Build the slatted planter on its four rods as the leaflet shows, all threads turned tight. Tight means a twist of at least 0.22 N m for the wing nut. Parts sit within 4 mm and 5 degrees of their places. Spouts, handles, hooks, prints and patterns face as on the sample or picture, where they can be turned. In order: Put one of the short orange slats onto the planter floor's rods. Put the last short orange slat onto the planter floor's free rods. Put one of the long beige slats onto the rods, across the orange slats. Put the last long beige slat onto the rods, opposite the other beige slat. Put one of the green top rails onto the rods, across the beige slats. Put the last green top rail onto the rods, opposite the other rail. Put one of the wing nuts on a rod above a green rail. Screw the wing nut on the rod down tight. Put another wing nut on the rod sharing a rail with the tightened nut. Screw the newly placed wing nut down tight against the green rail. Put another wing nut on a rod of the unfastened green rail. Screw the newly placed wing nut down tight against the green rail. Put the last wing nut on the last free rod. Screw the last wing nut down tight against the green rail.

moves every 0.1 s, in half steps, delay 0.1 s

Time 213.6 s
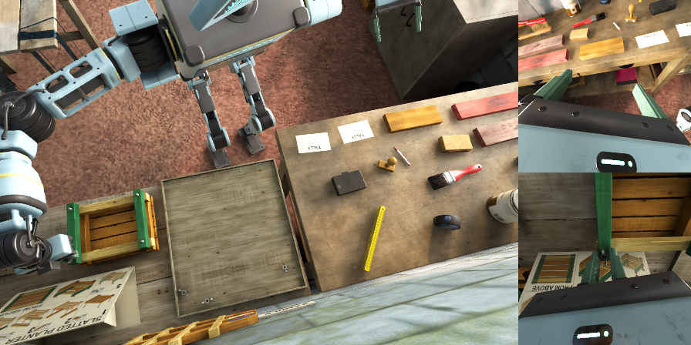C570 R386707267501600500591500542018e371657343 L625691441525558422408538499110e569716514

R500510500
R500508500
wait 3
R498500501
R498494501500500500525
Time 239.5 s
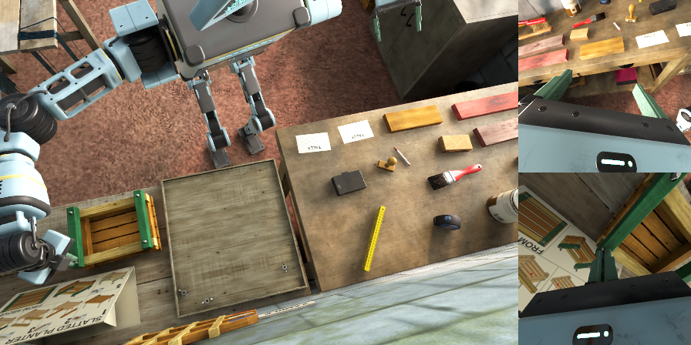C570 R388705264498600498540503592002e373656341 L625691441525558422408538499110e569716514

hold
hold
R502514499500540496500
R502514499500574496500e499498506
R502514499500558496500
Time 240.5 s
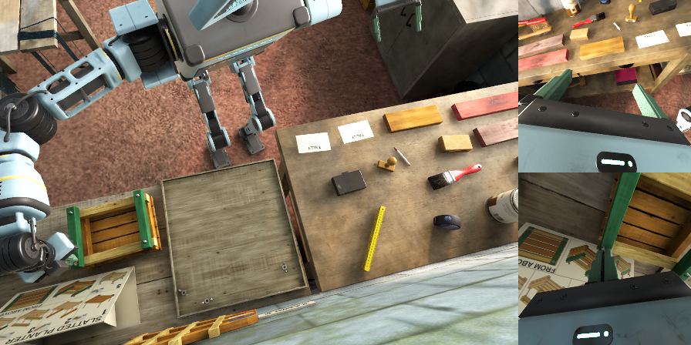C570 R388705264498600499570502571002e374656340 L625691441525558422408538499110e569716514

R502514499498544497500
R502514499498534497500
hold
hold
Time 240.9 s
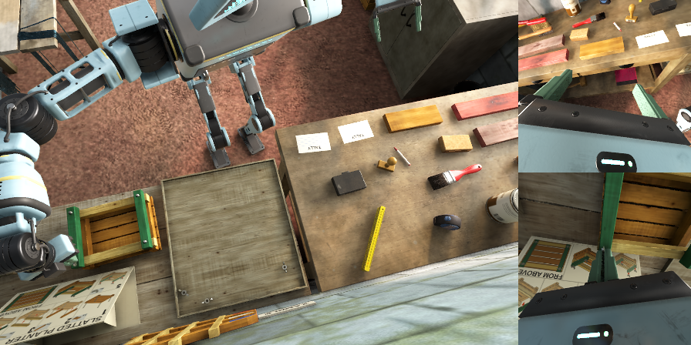C570 R388705264498600499582502557003e374656340 L625691441525558422408538499110e569716514

hold
hold
R500508500499500498500
R500502500498500501520
hold
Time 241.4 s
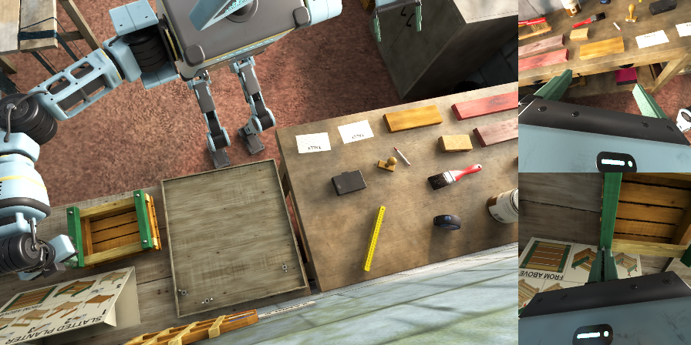C570 R388705264498600499582502557002e374656340 L625691441525558422408538499110e569716514

R500500500500500500500
hold
hold
R500494500
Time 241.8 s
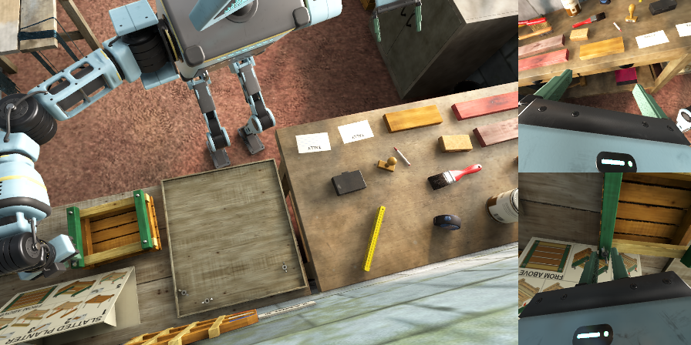C570 R388705264498600499582502557023e374656340 L625691441525558422408538499110e569716514

R500486500
R502474499502500499500
R502466499501500497500
R500470500501500497500
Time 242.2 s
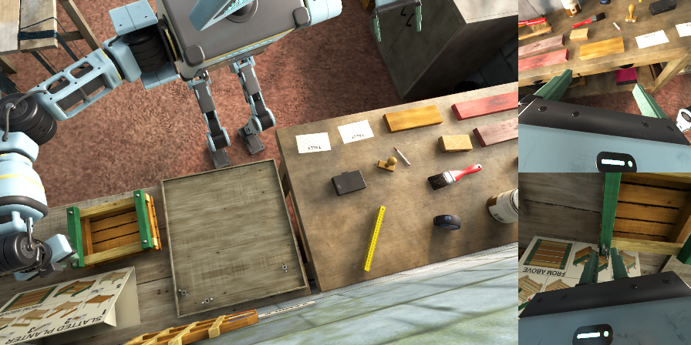C570 R388701264498600500582502557023e374655340 L625691441525558422408538499110e569716514

R498480501502494499500
R500490500500460500500
R502498499500426500500
R500500500500410500500e500496500
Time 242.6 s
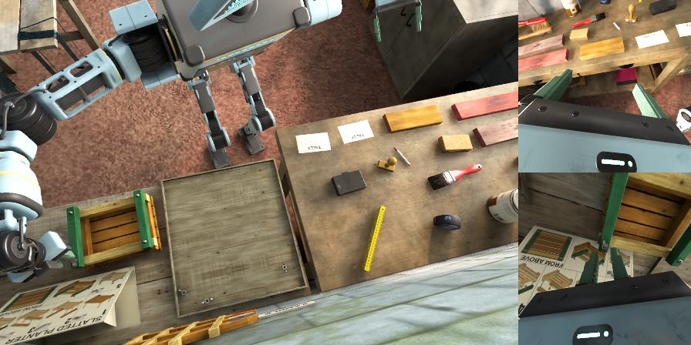C570 R388697264499600499569501572023e374654340 L625691441525558422408538499110e569716514

R500500500500406500500
R500500500500406500500
R500502500500406500500
R500500500500406500500
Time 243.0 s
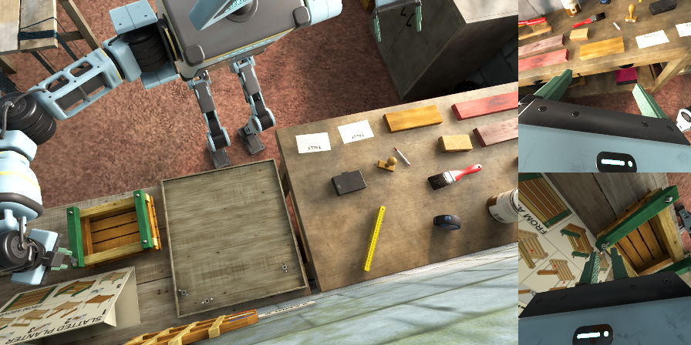C570 R388697264500600499507501600023e374654340 L625691441525558422408538499110e569716514

R500500500500406500500
R500500500500408500500e502494499
R500502500500414500500
R500500500500446500500
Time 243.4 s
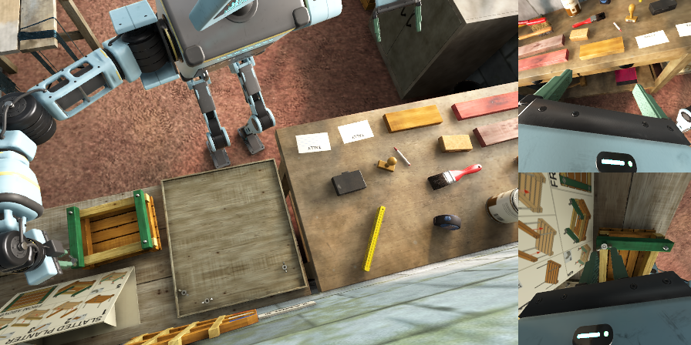C570 R388697264500600499441500581023e374654340 L625691441525558422408538499110e569716514

R500500500500480500500
hold
hold
R504498500498498501517
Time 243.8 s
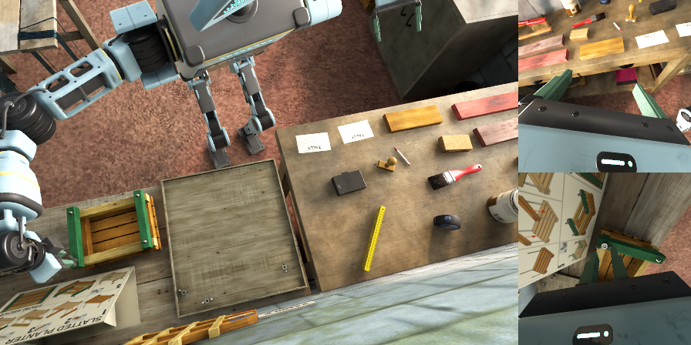C570 R388697264500600499429500570023e374654340 L625691441525558422408538499110e569716514

R512496500497494502500
R522494501495486503500
R533492500493480507500
R547494499489476509500
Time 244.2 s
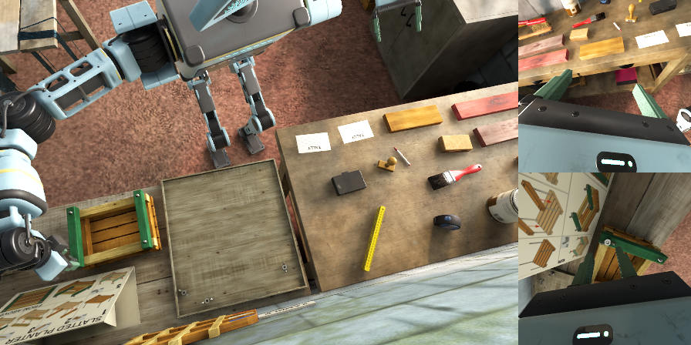C570 R392696264498600496424501565040e374654340 L625691441525558422408538499110e569716514

R559498496486472509500
R568504492485468510500
R574506486483468511500
R580510480482468509500
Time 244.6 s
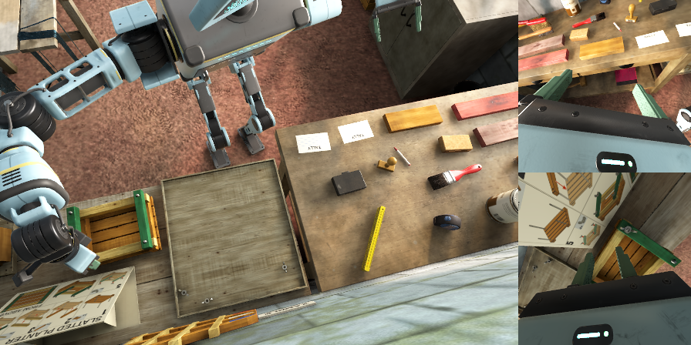C570 R405696263492598484411500546040e374654340 L625691441525558422408538499110e569716514

R584514475483468506500
R590520469482468505500e529492475
R592522466480470506500
R592524463479470504500
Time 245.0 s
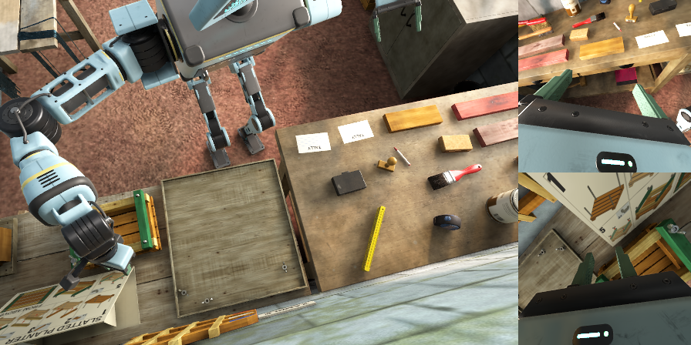C570 R424699258493595469403500524040e379653336 L625691441525558422408538499110e569716514

R594528462481468503500
R593528460479468501500
R590530459480468498500
R585534463480468498500e538510474
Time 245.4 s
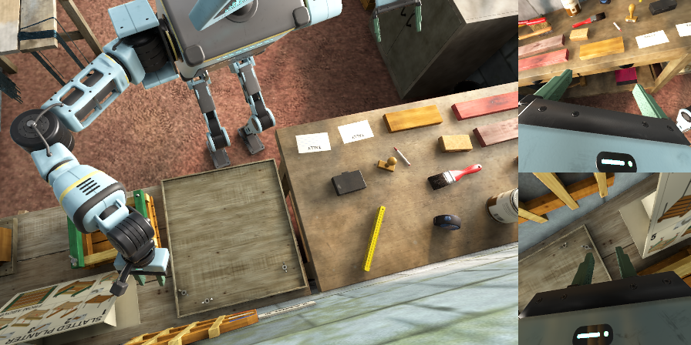C570 R444705249500589454400500500040e388653329 L625691441525558422408538499110e569716514

R583536467480468498500e537510479
R578540470482468497500e533516481
R572544471483468496500
R561544476485472495500
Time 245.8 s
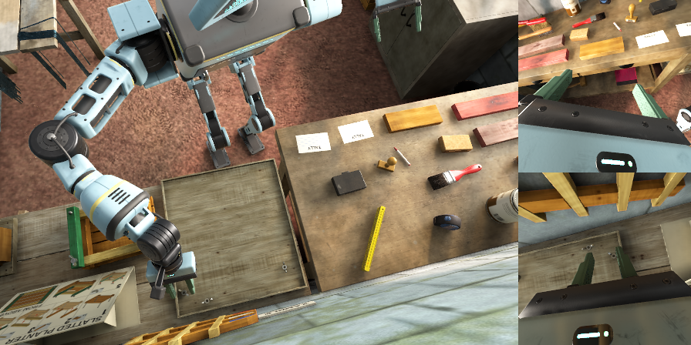C570 R462714243514582444403500476040e396656324 L625691441525558422408538499110e569716514

R548536482488478496500
R531526490491486496500
R518518495493490497500
R508508497
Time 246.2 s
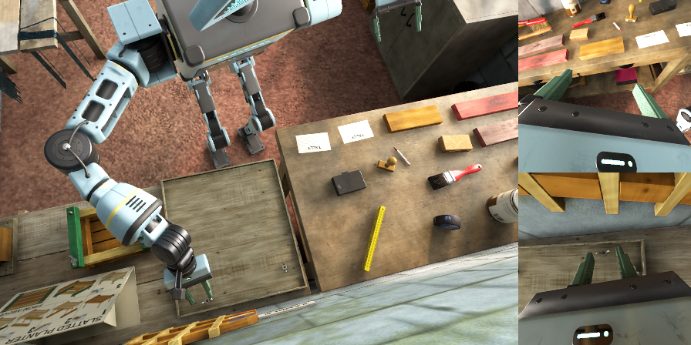C570 R472721239524577441407500462040e402661322 L625691441525558422408538499110e569716514

hold
hold
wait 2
R502508496500502500500
R505516492503504501500
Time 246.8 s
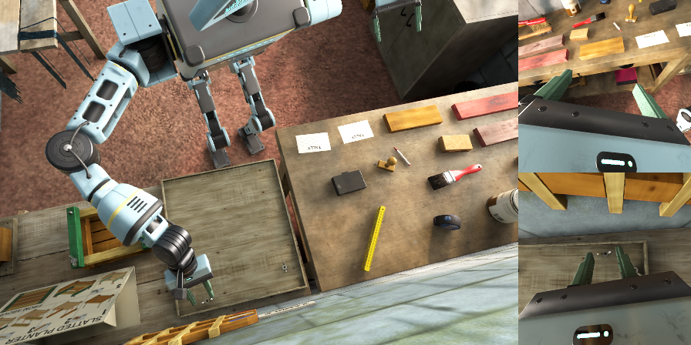C570 R472722239525576440408500461040e402662322 L625691441525558422408538499110e569716514

R507524489503504501500
R508530486500504500500
R507534489
R503532493500502500500
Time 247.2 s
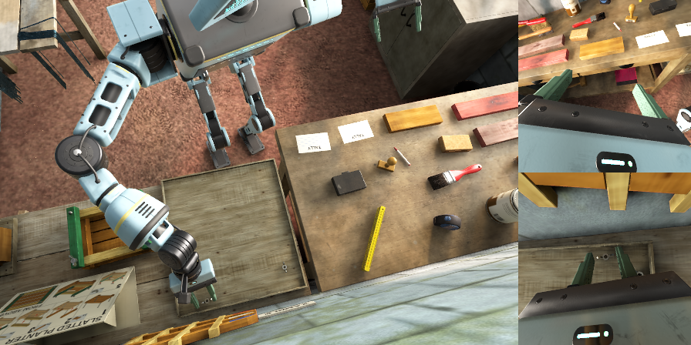C570 R474728237524577441407500463040e406664320 L625691441525558422408538499110e569716514

R501524497
R503516501
R500508500
R500508500
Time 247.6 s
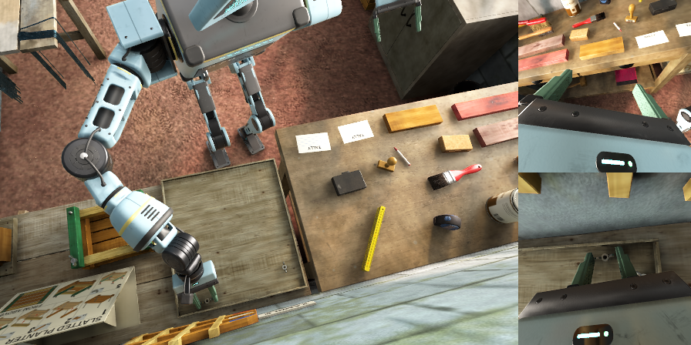C570 R474732236523577440407500464040e408667320 L625691441525558422408538499110e569716514

hold
hold
R500508500503500501460
hold
R503508501502500499500
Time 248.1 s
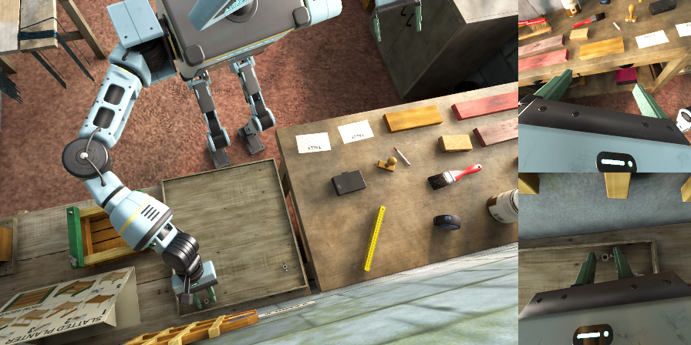C570 R474732236523577440407500464032e408667320 L625691441525558422408538499110e569716514

hold
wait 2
R502498503
R500486504e496486500
R494464506e486476504
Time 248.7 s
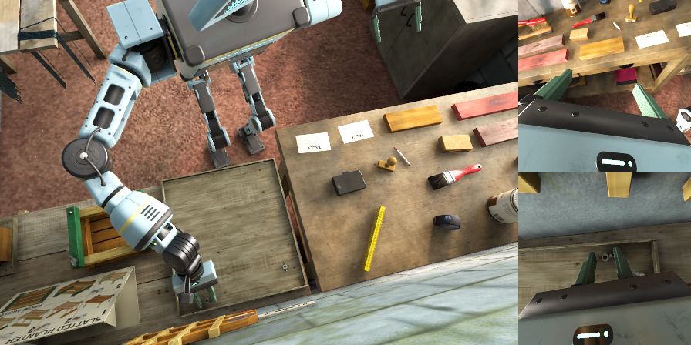C570 R474731236523577441407500464032e408667320 L625691441525558422408538499110e569716514

R486442511500498500500e471468511
R471430521500496500500
R456426528500494500500
R443430536500490500500
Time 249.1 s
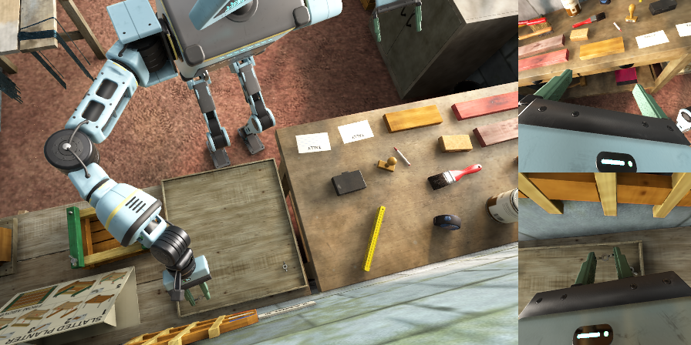C570 R470719240524577441407500463032e402661322 L625691441525558422408538499110e568716514

R434436542502488499500
R426448547503488501500
R421458550501486502500
R417466552500484500500
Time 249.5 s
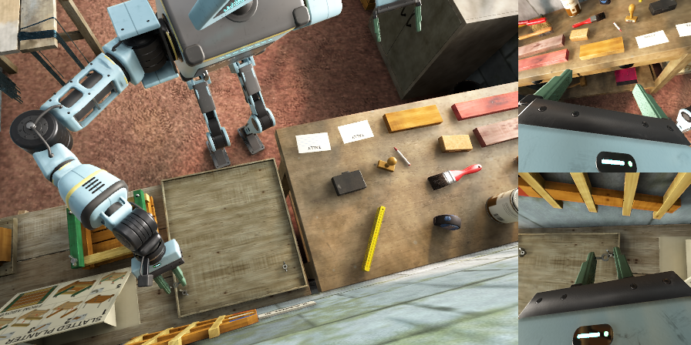C570 R454706249529577443411500455032e385657331 L625691441525558422408538499110e568716514

R415472553502482499500
R415476556502480499500
R415482556500480500500
R415486556500480500500
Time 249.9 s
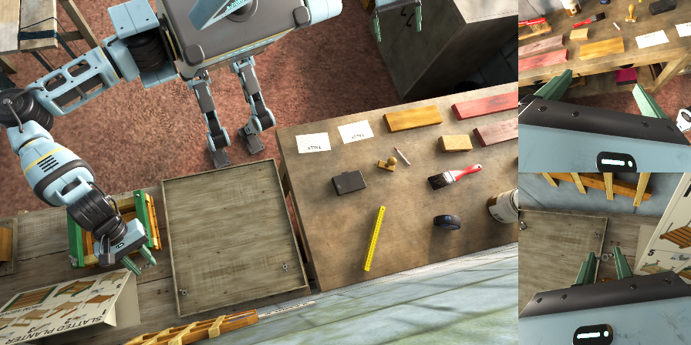C570 R436700261536577448418500443032e368659346 L625691441525558422408538499110e568716514

R415490556500478500500
R413494557500478500500e460526579
R413496557500476500500e467532575 Le504502500
R413498557500476500500e474532571
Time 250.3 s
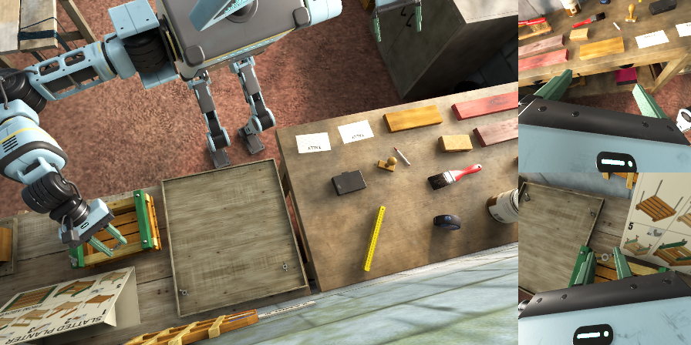C570 R416698273544577454428500431032e357664364 L625691441524558422408538499110e569716514

R412500556499476498500e480524565
R410506557500474500500e485524559
R412506556500474500500e490524551
R414506554500476500500e493520542
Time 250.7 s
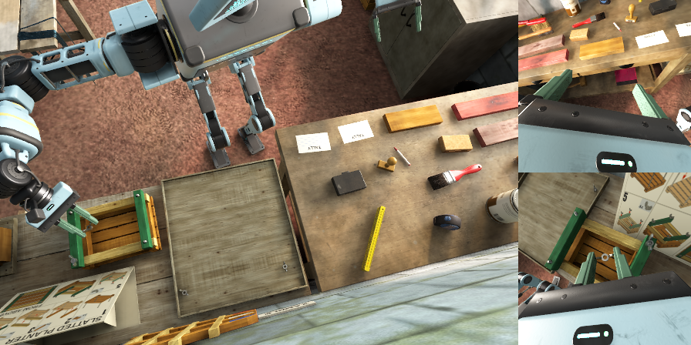C570 R397698285553576463442500418032e352670379 L625691441525558422408538499110e569716514

R414508552501478502500e495514534
R423508544501480502500e498510523
R439506534501484502500
R458504524501490502500
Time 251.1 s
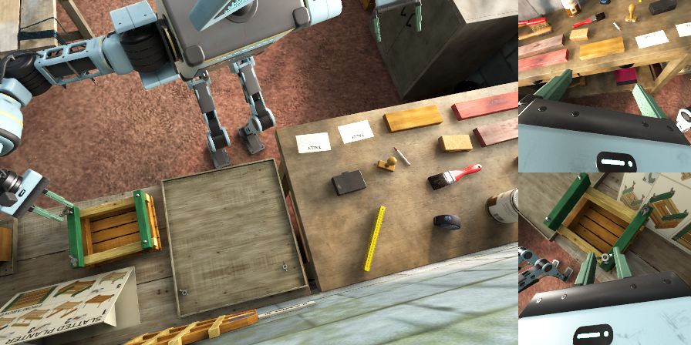C570 R379700296558577472456500410032e351674386 L625691441525558422408538499110e569716514

R475504513501494502500
R489504505
R496502500
hold
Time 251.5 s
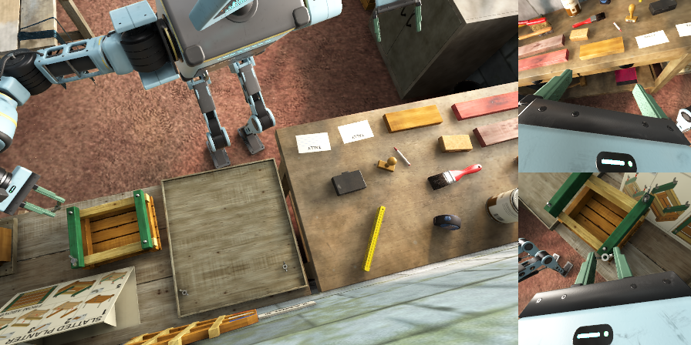C570 R375700298558577474459500409032e351674388 L625691441525558422408538499110e569716514

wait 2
R506502498
R512504497
R519506493498500501500
R522508491
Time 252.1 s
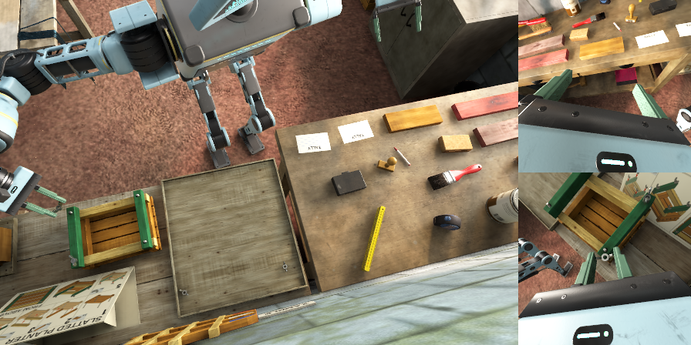C570 R376701298558577474459500409032e351674388 L625691441525558422408538499110e569716514

R519510493498500501500
R511510495
R503510498
R500510500
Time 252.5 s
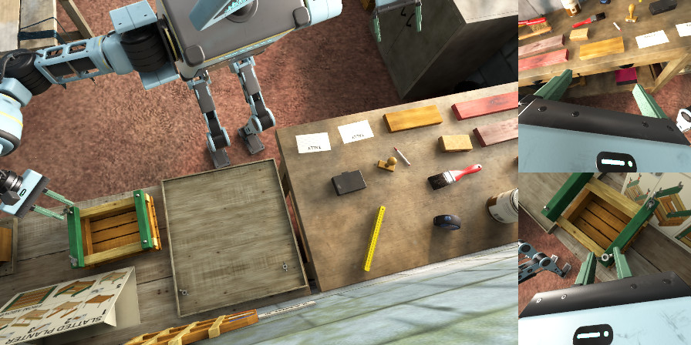C570 R380703296558577473459499409032e351674387 L625691441525558422408538499110e569716514

R500510500
R500508500
R500506500
hold
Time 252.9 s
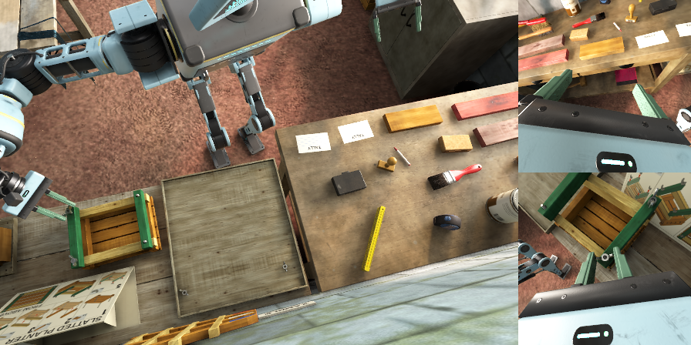C570 R380705296558577473459499409032e351674387 L625691441525558422408538499110e569716514

R500502500
hold
hold
R500502500
hold
hold
R500504500
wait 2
R499504498498512501500e500510514
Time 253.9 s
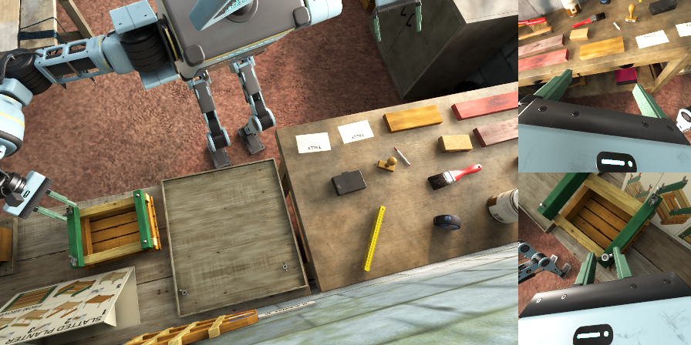C570 R380705296558577473459499409032e350674387 L625691441525558422408538499110e569716514

R499504498498526501500
R499504498498532501500
R499504498498532501500
R499504498498532501500
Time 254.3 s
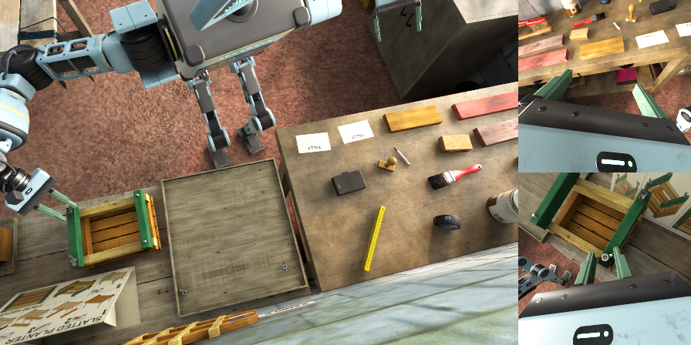C570 R380705296552577463443499418032e350675392 L625691441525558422408538499110e569716514

R499504498498532501500e500510531
R499504498498532501500
R499504498498532501500
R499504498500532500500
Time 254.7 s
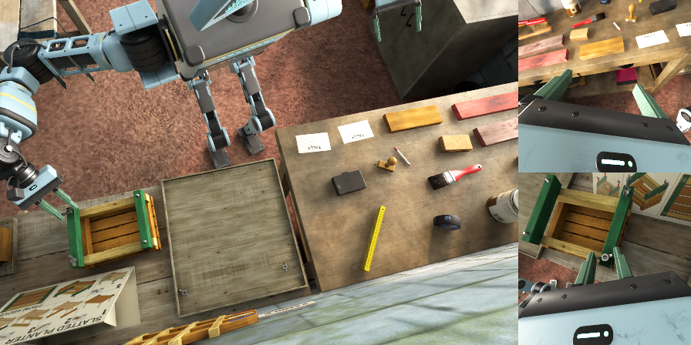C570 R379705296542577452426499433032e350676398 L625691441525558422408538499110e569716514

R499504498500530500500
R499502498500520500500
hold
hold
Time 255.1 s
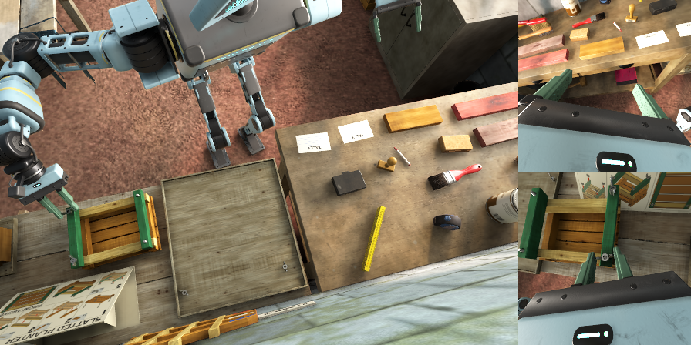C570 R379705296533577445415499447032e350674401 L625691441525558422408538499110e569716514

R500500500
R499498498
hold
hold
hold
R500498500
R500498500500500500512
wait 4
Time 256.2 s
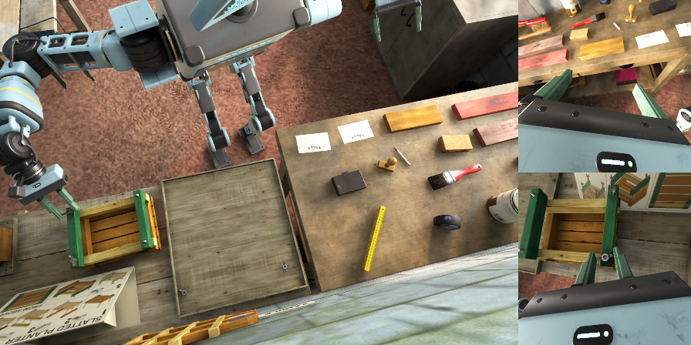C570 R379705295533577446415499447032e350674401 L625691441525558422408538499110e569716514

hold
R500502500501500502500
R500502500504500502500
R500500500508500505500
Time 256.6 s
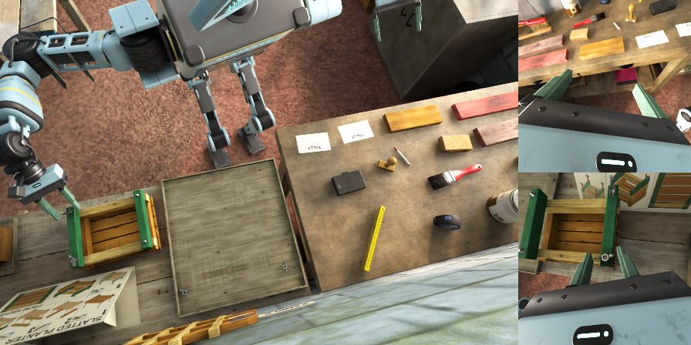C570 R379705295532578446415499447044e350674401 L625691441525558422408538499110e569716514

R498500501515502509500e498488475
R498502501523502514500
R498500501527500516500
R499500503529500520500
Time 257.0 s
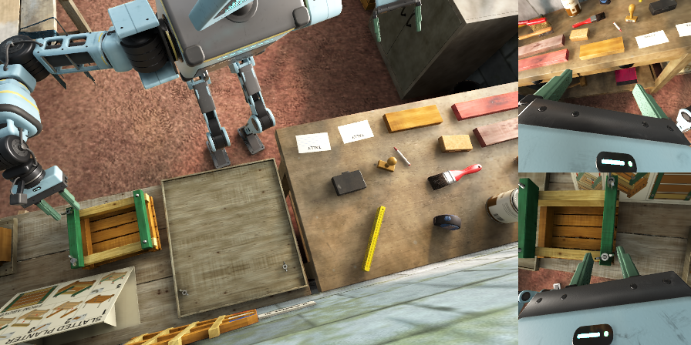C570 R379705296526586456415499448044e349671396 L625691441525558422408538499110e569716514

R499500503529500520500
R498500501530500517500
R497498502530500517500
R497498502531500519500
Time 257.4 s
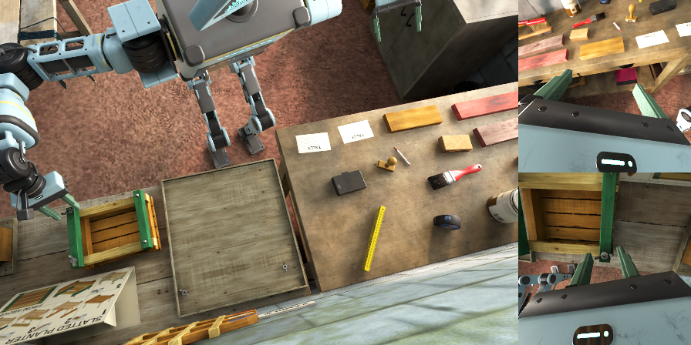C570 R379705296513596476415499447044e350665384 L625691441525558422408538499110e569716514

R499498503528502518500
R499496503524502516500
R498496501519500512500
R498498501511500507500
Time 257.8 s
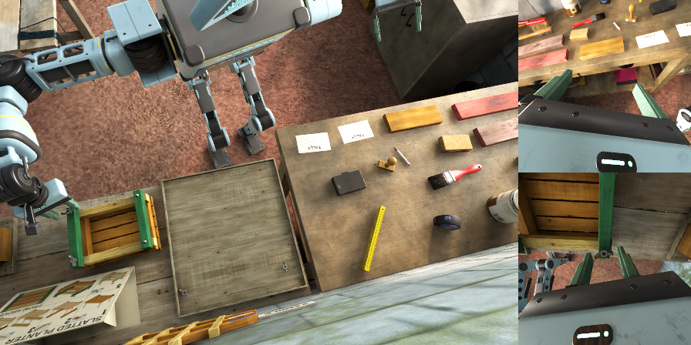C570 R378704297501600495415499448044e353662373 L625691441525558422408538499110e569716514

R498500501505500504500
hold
hold
R502500499504500500500
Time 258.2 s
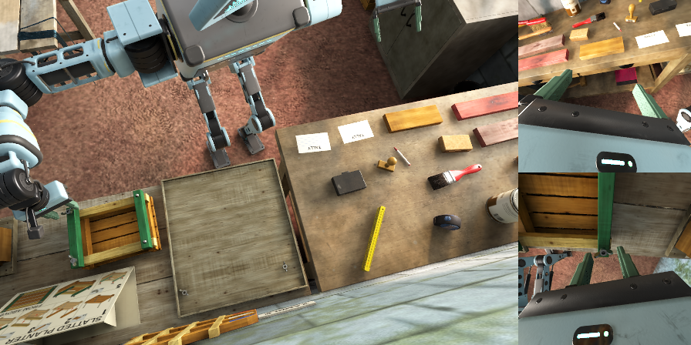C570 R378704297498600499415498448044e354662370 L625691441525558422408538499110e569716514

R503500501507492500500
R502500499504458500500
R500500500503422498500e500506496
R500500500503404498500
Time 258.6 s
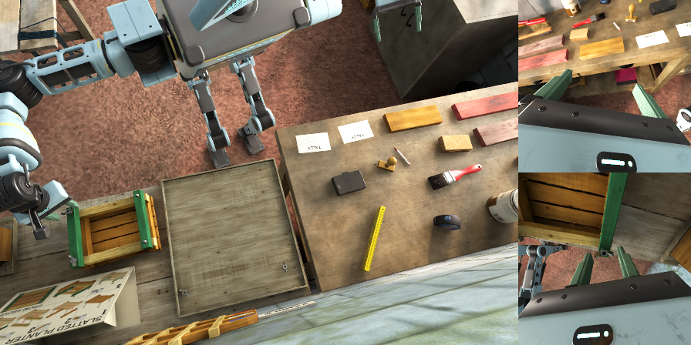C570 R378704297498600502428501431044e355662368 L625691441525558422408538499110e569716514

R500500500501400497500
R500500500501400497500
R500500500501406497500
R502500499502440499500
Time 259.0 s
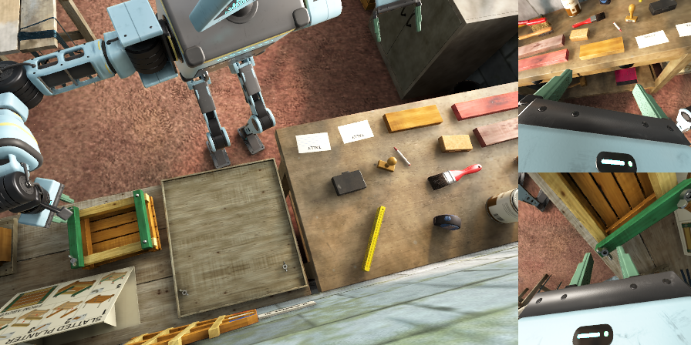C570 R378704297498600502493502400044e355662368 L625691441525558422408538499110e569716514

hold
R500500500500498500500
R498500501500500500460
R500500500500500500460
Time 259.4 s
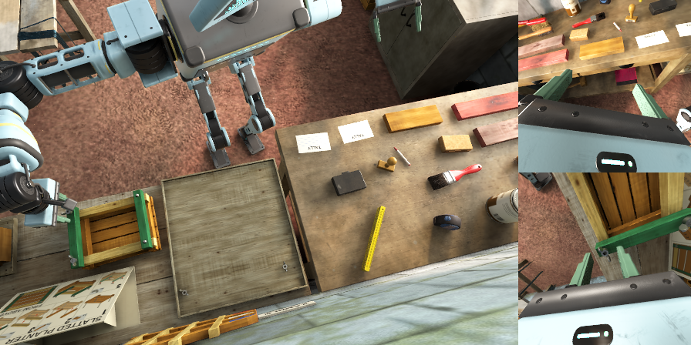C570 R378704297498600503511503401043e355662368 L625691441525558422408538499110e569716514

R500500500500500500465
hold
hold
hold
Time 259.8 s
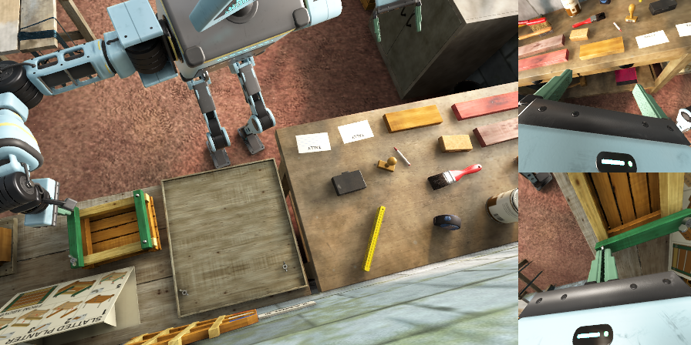C570 R379704297498600503511503401003e355662368 L625691441525558422408538499110e569716514

R500500500500508500500
R500500500498548501500
R500500500498588501500e500506500 Le499500498
R500500500499606503500
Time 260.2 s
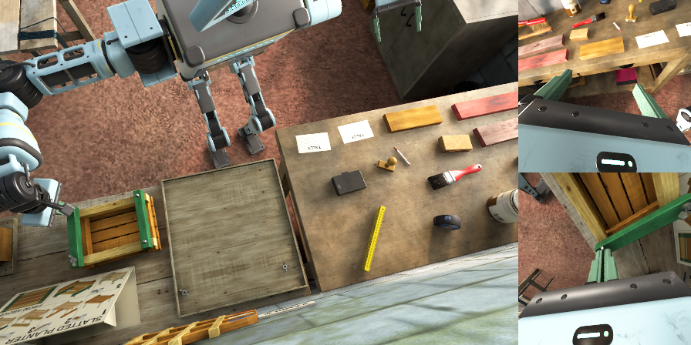C570 R379704297498600502487502401003e355662368 L625691441525558422408538499110e569716514

R500500500499612506500
R500500500499612506500
R500500500499610506500
R500500500500612504500
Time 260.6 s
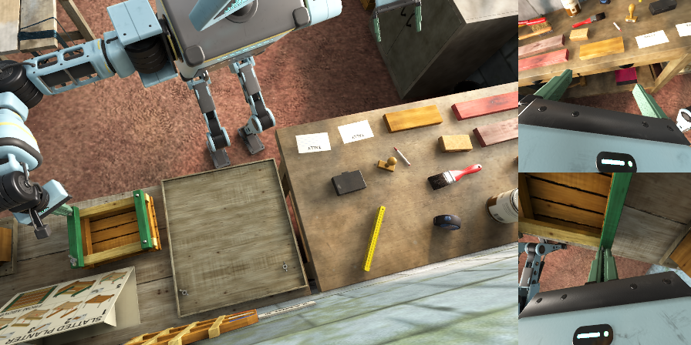C570 R379704297499600502418501443003e355662368 L625691441525558422408538499110e569716514

R499500498500612504500e501504494
R499500498500612504500
R500500500500612504500
R500500500500612504500
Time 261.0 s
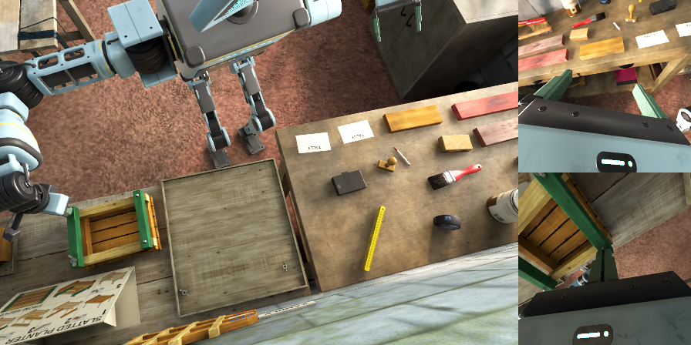C570 R379704297499600502402499521003e355662368 L625691441525558422408538499110e569716514

R498500501500612504500
R497500499499612506500e500506500 Le499500498
R497500499499612506500
R497500499497610507500
